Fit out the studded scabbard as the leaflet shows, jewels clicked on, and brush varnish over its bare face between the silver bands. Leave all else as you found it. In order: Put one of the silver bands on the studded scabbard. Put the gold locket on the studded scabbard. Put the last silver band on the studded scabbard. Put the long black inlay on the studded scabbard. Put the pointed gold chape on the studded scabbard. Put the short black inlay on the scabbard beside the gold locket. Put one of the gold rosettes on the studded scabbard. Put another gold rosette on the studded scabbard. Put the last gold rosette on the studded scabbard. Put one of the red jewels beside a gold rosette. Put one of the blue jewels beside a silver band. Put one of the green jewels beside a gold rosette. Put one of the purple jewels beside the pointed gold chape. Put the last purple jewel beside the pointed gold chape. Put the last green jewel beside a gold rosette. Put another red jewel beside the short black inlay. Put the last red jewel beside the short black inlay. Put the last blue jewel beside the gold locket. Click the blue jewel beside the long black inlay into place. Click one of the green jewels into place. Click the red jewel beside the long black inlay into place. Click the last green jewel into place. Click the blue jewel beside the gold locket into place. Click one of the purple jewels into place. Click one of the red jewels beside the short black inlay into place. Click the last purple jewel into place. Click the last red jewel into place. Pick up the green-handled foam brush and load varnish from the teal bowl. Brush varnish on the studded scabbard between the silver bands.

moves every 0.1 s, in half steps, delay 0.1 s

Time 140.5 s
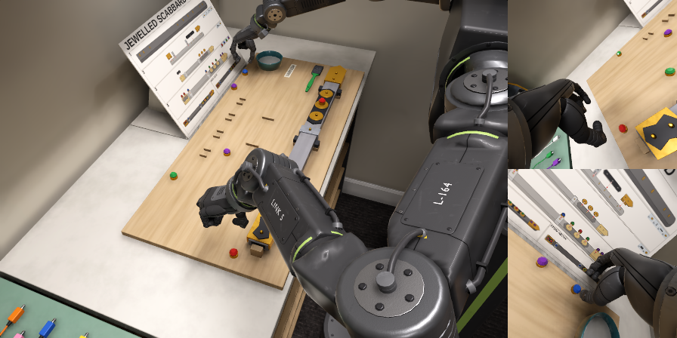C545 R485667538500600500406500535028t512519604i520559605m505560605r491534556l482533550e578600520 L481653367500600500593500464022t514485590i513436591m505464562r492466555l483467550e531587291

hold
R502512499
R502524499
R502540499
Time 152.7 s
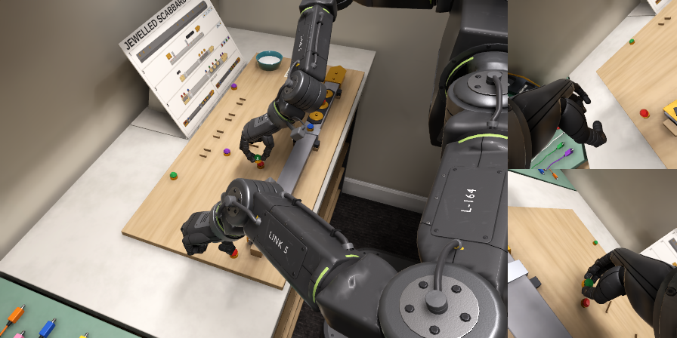C545 R498661422499600500400499509011t512526604i520549605m506550605r492535547l482535543e541589486 L476653353500600500594500465022t514485590i513436591m505464562r492466555l483467550e539585286

R581498617502502499500e573484605
R581500617e582484601
R581500617e591482596
R581502617e603482595
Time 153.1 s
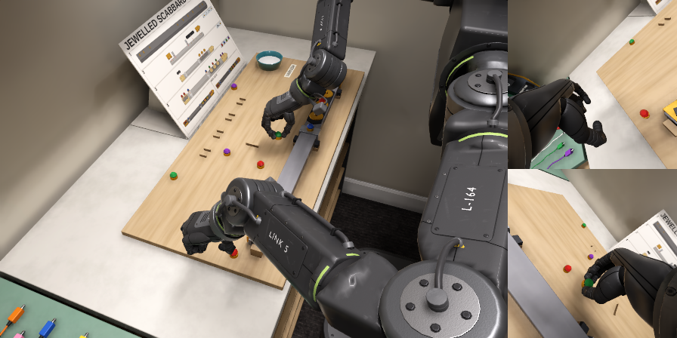C545 R510661442499600500400499510011t512526604i520549605m506550605r492535547l482535543e553586504 L476653353500600500594500465022t514485590i513436591m505464562r492466555l483467550e539585286

R581502617
R581502617e636498587
R581500617e658508581
R581502617e674516568
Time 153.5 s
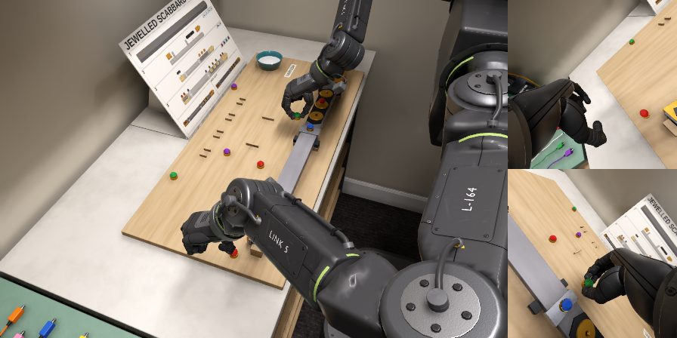C545 R523661461499600501400499510011t512526604i520549605m506550605r492535547l482535543e572584519 L476653353500600500594500465022t514485590i513436591m505464562r492466555l483467550e539585286

R581502615e685518551
R581502615e690514532
R578500614e681500514
R570500604e660494498
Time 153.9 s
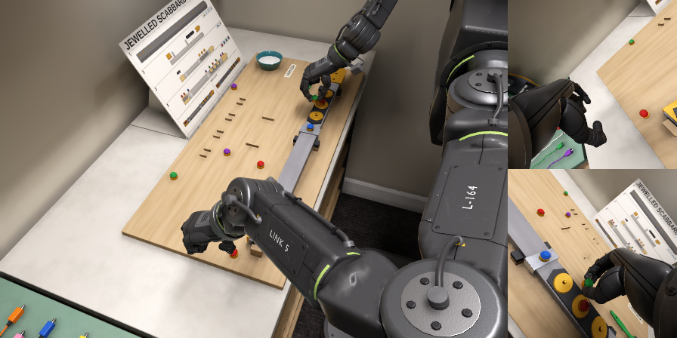C545 R536661480500600501400500510011t512526604i520549605m506550605r492535547l482535543e602587529 L476653353500600500594500465022t514485590i513436591m505464562r492466555l483467550e539584286

R560500588e632494488
R544504564
R529508542
R517506521502500499500
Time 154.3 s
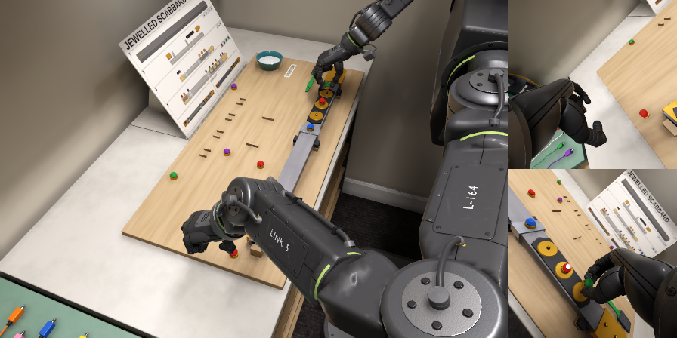C545 R545662494500600501400500510011t512526604i520549605m506550605r492535547l482535543e626586529 L476653353500600500594500465022t514485590i513436591m505464562r492466555l483467550e539585286

R508504510
hold
Rt502514496i499493498r500501500
hold
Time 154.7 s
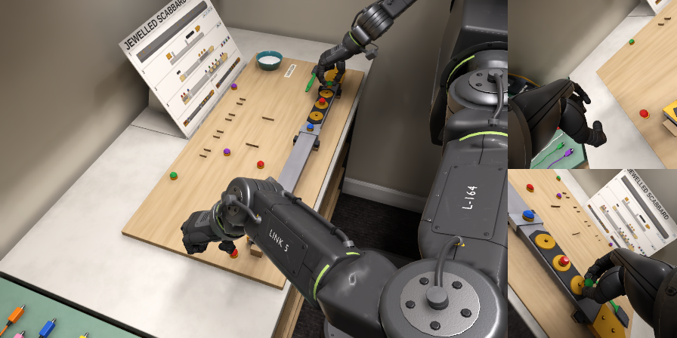C545 R547663496500600501400500510011t512526604i520549605m506550605r492535547l482535543e629586528 L476653353500600500594500465022t514485590i513436591m505464562r492466555l483467550e539585286

hold
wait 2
R501498497
hold
hold
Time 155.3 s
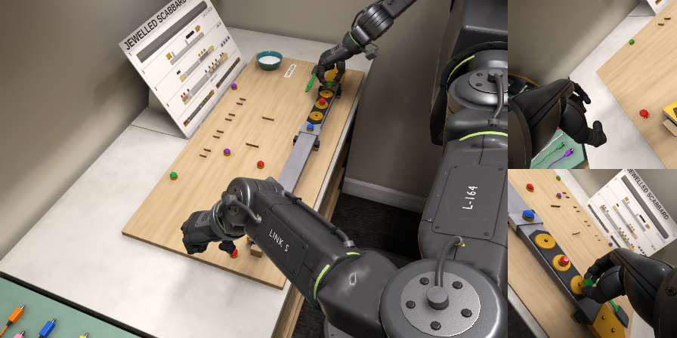C545 R547662496500600501400500510011t513525604i520549605m506550605r492536547l482535543e629586528 L476653353500600500594500465022t514485590i513436591m505464562r492466555l483467550e539585286

hold
R499504498503500501500
R497508497504500500500
R496514495509500501500
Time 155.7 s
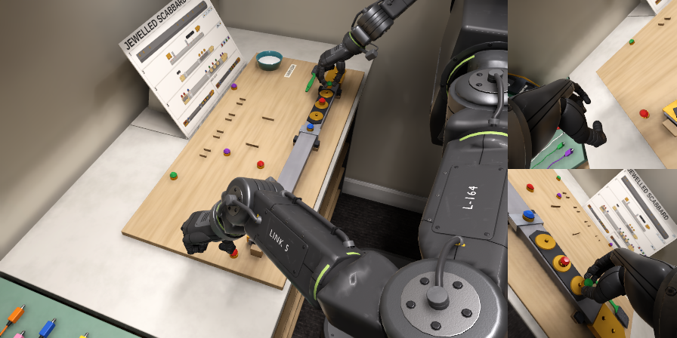C545 R546663496500600502400499510011t513525604i520549605m506550605r492536547l482535543e628586528 L476653353500600500594500465022t514485590i513436591m505464562r492466555l483467550e539585286

R493518494509500501500
R496520495509500501500
R499518496
R502514499
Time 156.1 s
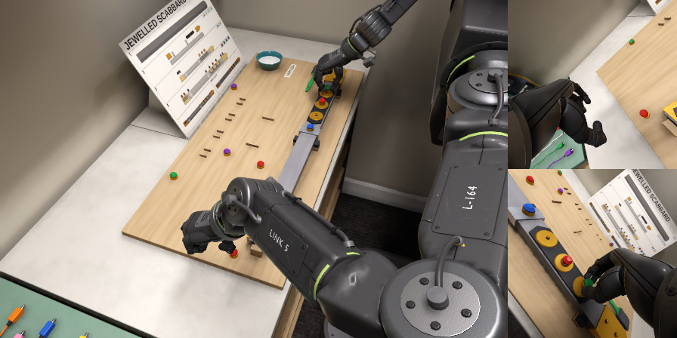C545 R545666495499600507400499510011t513525604i520549605m506550605r492536547l482535543e624587529 L476653353500600500594500465022t514485590i513436591m505464562r492466555l483467550e539585286

R502510499
hold
hold
R502500499
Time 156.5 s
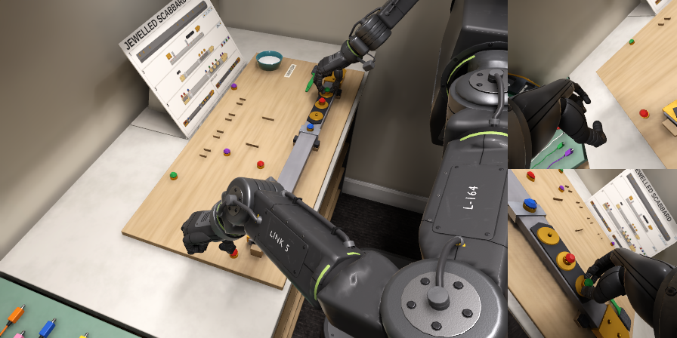C545 R545667495499600508400499510011t513525604i520548605m506549605r492536547l482535543e623588529 L476653353500600500594500465022t514485590i513436591m505464562r492466555l483467550e539585286

hold
hold
R502502499t501508498i499497499m499497499
Rt500499500i500499500m500499500
Ri500501500m500501500
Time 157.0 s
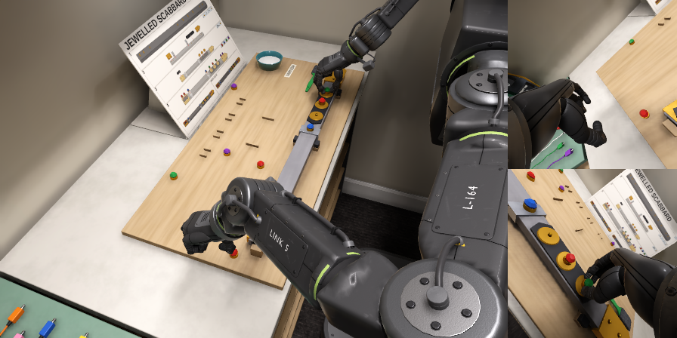C545 R545667495499600508400499510012t513525604i520549606m505550605r492536547l482535543e623588529 L476653353500600500594500465022t514485590i513436591m505464562r492466555l483467550e539585286

Rt500499500i500502500m501502500
Rt500498500i500503500m500503500
R502498499t500498500i500503500m500503500
R500486500t500493500i500509500m500508500r500500502l500499503
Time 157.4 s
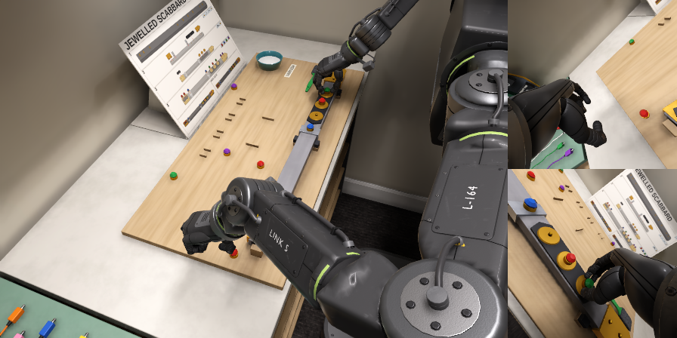C545 R545668495499600507400499510017t513522604i520551606m506552605r492536547l482535543e623588529 L476653353500600500594500465022t514485590i513436591m505464562r492466555l483467550e539585286

R494470496t500496500m500507500r500499503
R472462477498504501500t500498500r500497504l500498505
R442462456497506499500t500501500r500499505l500500503
R415474436497508499500r500500503l500500502
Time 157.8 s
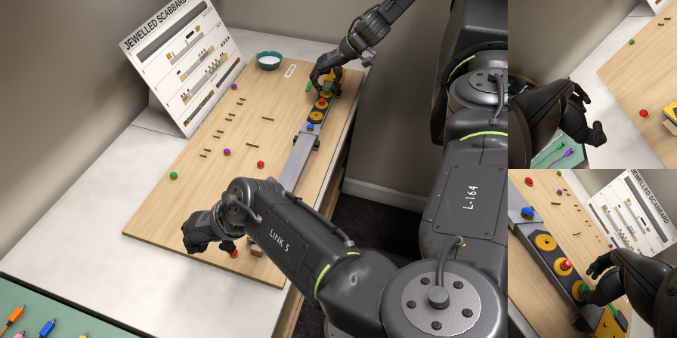C545 R542663492500600507401499511029t513518604i520560606m506560605r492534552l482533547e619587530 L476653353500600500594500465022t514485590i513436591m505464562r492466555l483467550e539585286

R398486424497510499500r500501503l500500501
R390494416496512501500r500500502l500500501e329512480
R389498412496512501500
R390498414496512501500l501500501
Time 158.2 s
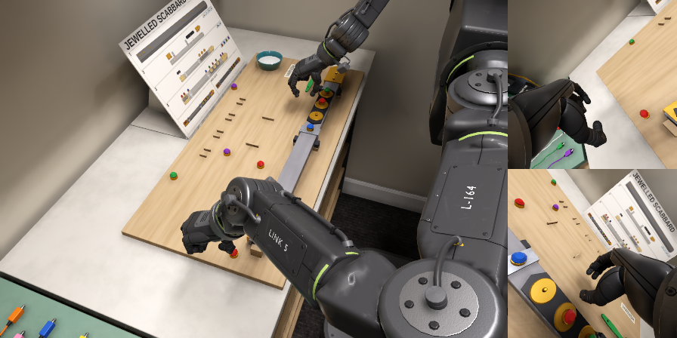C545 R526661481501600505401500517028t513519604i520560606m506560605r492534555l481534548e599589529 L475653353500600499594500465022t514485590i513436591m505464562r492466555l483467550e539585286

R390498414496512501500l501499502
R390496414496512501500r500500501e364516430
R390498414496512501500e374514424
R388498415497512503500e384514416
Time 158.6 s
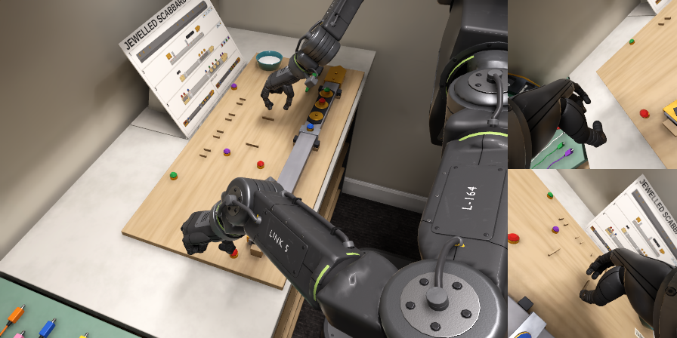C545 R505661465501600503403501524028t513519604i520560606m506560605r492534556l482533550e569592517 L476653353500600500594500465022t514485590i513436591m505464562r492466555l483467550e539585286

R388498415497512503500e395516410
R390498414497512503500e406516406
R393500417497512503500e414516400
R406512429497510503500
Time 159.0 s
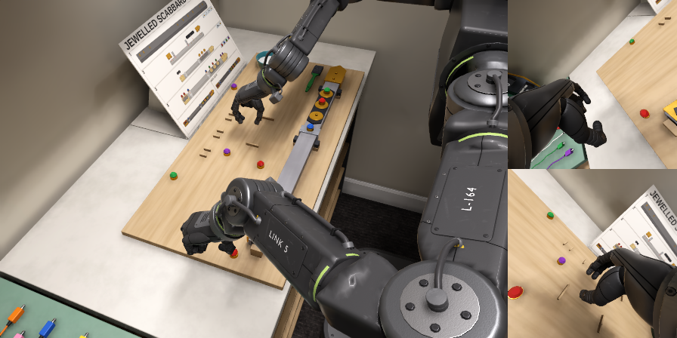C545 R488661452501600501405501530028t513519604i520560606m506560605r492534556l482533550e556594506 L476653353500600500594500465022t514485590i513436591m505464562r492466555l483467550e539585286

R425524445497508503500
R453534467
R477534485
R495526498
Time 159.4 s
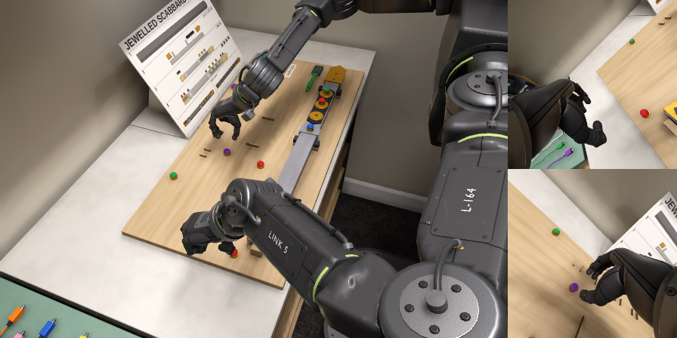C545 R476665443501600500406501535028t513519604i520560606m506560605r492534556l482533550e546598491 L475653353500600500594500465022t514485590i513436591m505464562r492466555l483467550e539585286

hold
hold
hold
hold
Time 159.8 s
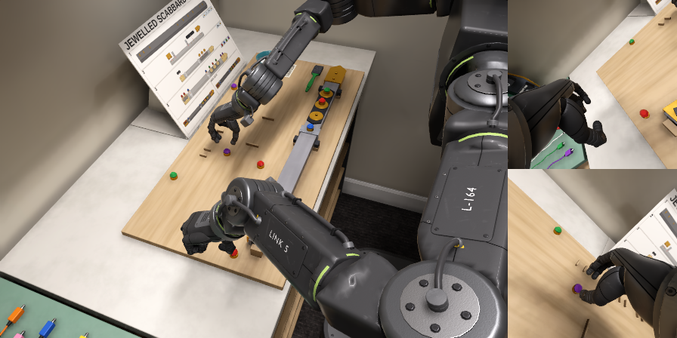C545 R476668443500600500406500535028t513519604i520560606m506560605r492534556l482533550e546600490 L476653353500600500594500465022t514485590i513436591m505464562r492466555l483467550e539585286

hold
hold
R503498503
R504498505
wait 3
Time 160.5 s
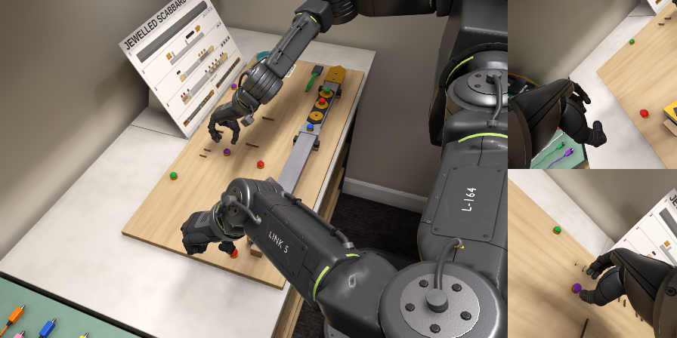C545 R476668443500600500406500535028t513519604i520560606m506560605r492534556l482533550e546600490 L476653353500600500594500465022t514485590i513436591m505464562r492466555l483467550e539585286

hold
R502510499
R502524499500502500500
R502540499
R500546500
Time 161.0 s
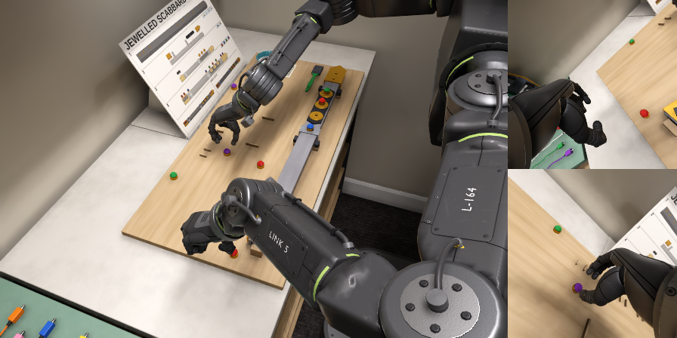C545 R476669443500600500406500535028t513519604i520560606m506560605r492534556l482533550e546601490 L476653353500600500594500465022t514485590i513436591m505464562r492466555l483467550e539585286

R502542499e498520484
R502532499500500500500t500503500i500496500m500497500
R503518501t500505500i500494500m500495500
R503510501i500494500m500495500
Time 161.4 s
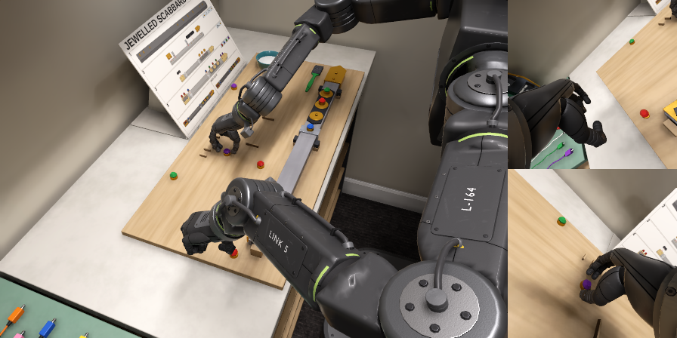C545 R476677443500600500406500535025t513521604i520558606m506558605r492534556l482533550e546605487 L476653353500600500594500465022t514485590i513436591m505464562r492466555l483467550e539584286

R503504501t500504500i500493500m500494500
Rt500504500i500493500m500494500
Ri500493500m500494500
Rt500499500i500493499m499500499
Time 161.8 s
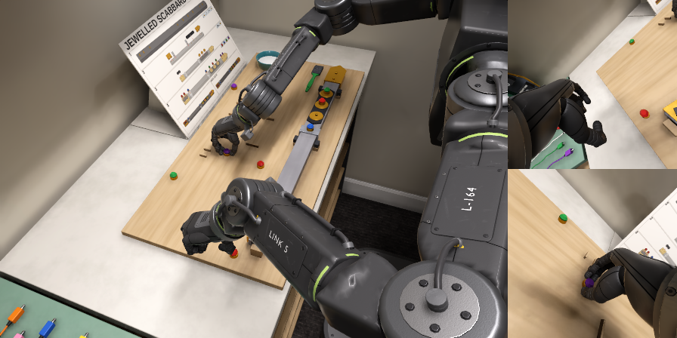C545 R476678443500600500406500535015t513525605i520551606m506553606r492534556l482533550e546605487 L476653353500600500594500465022t514485590i513436591m505464562r492466555l483467550e539585286

Rt500505499i499497499m499497499l500500499
Rt501512497i498496498m499495498r500500498l500500498
Rt501513496m500495498
Rr500500497l501500498
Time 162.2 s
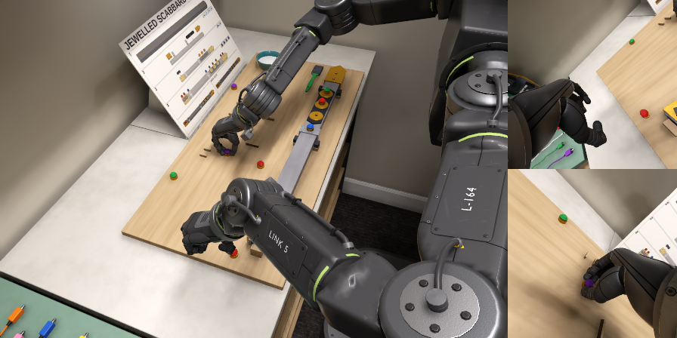C545 R476678443500600500406500535012t513525605i520548606m505551606r492534555l482533549e546605487 L476653353500600500594500465022t514485590i513436591m505464562r492466555l483467550e539585286

Ri499495498m500495498l501500498
Ri499494498r500500498
R503490501r500500498l500500498
R503476501
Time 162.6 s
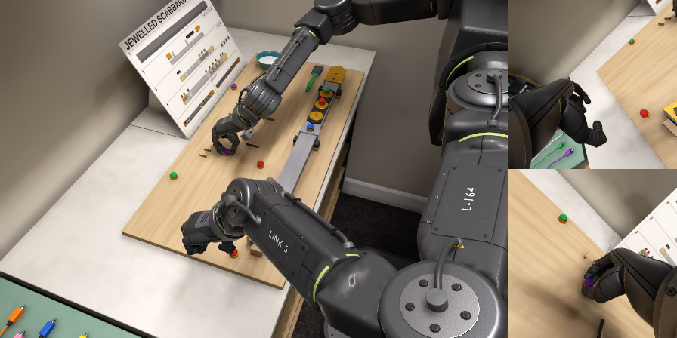C545 R476678443500600500406500535012t513526604i520549606m505551605r492534552l483533547e546605487 L476653353500600500594500465022t514485590i513436591m505464562r492466555l483467550e539585286

R506448504r500500498l500500498
R513420510
R530410527t500510498r500500498l500501498e516446552
R559426552t501511497i499493497m500493497r500500498e535448574
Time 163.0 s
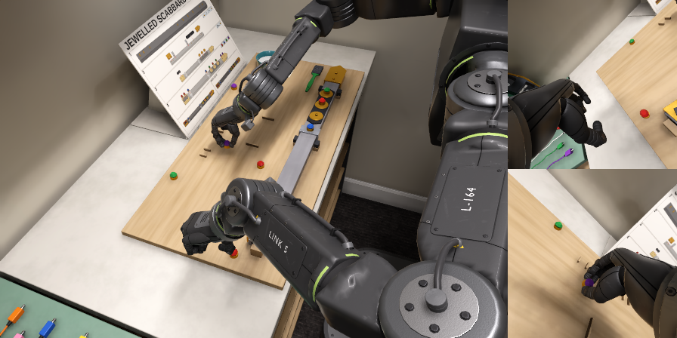C545 R477667444500600500406500535012t513526604i520549606m505551605r492534550l482533545e547600492 L476653353500600500594500465022t514485590i513436591m505464562r492466555l483467550e539585286

R583452577t501513496r500501498
R600476592t501515495i498493497m500493496l500501499
R606490598
R608496598r499501499e597482591
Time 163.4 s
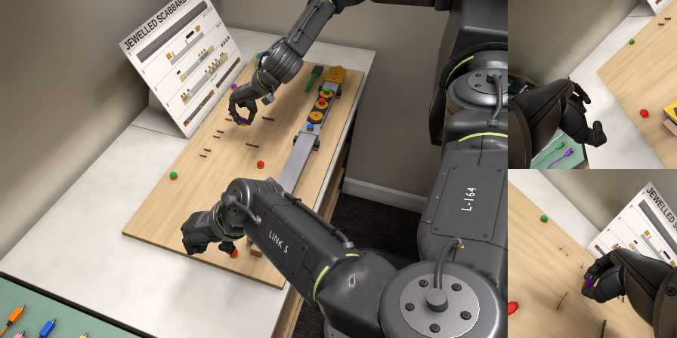C545 R489661456499600500406499535011t513526604i520548605m505551605r492535548l482534543e554595504 L476653353500600500594500465022t514485590i513436591m505464562r492466555l483467550e539584286

R608500598
R608500598502500499500
R609500599
R609500599e633480562
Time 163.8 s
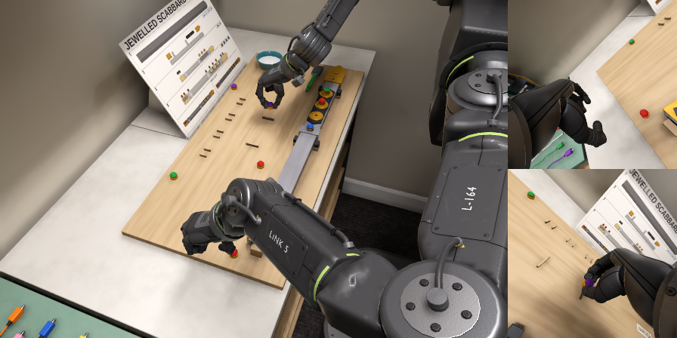C545 R509661474499600500406499535011t513526604i520548605m505551605r491535547l482535543e577592522 L476653353500600500594500465022t514485590i513436591m505464562r492466555l483467550e539585286

R609500599
R606500598
R608500598
R608500598
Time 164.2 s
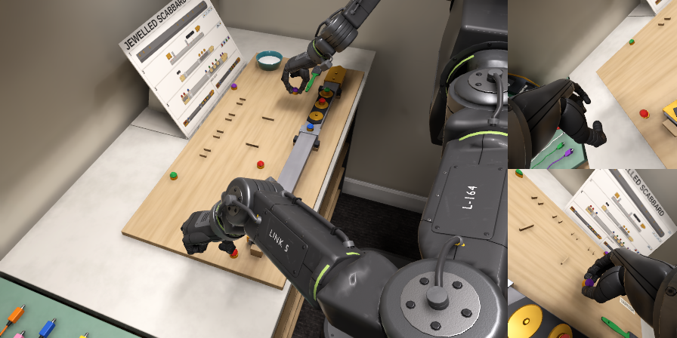C545 R524661488499600501406499535011t512526604i520548605m505551605r491535547l482535543e595590528 L476653353500600500594500465022t514485590i513436591m505464562r492466555l483467550e539584286

R608500598
R606500596
R599500590
R589500581
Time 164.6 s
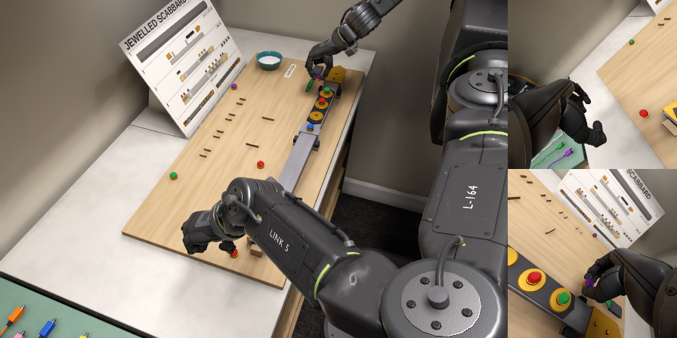C545 R544661506499600501406499535011t513526604i520548605m505551605r491535547l482535543e628586528 L476653353500600500594500465022t514485590i513436591m505464562r492466555l483467550e539584286

R572504564
R550512545503500501500
R528514523
R513510510t502512496i499494498m499493497r500501499
